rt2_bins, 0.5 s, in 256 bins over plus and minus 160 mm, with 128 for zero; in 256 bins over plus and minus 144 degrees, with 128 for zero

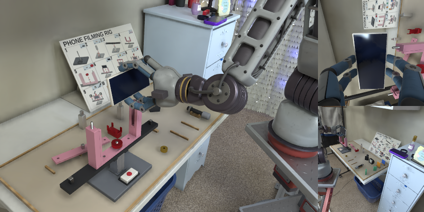R 813 -74 1123, 61 -76 -22, -14 18 -97, 66, tips 19 -41 146, 18 42 146, -18 42 146, -18 -40 146. Base. Camera 940 519 1429, -28 -80 -52, -96 28 7

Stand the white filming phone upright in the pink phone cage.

0 154 144 107 121 122 129 152 128 128 128 128 128 128 128 128 128 128 128 128 128 128 128
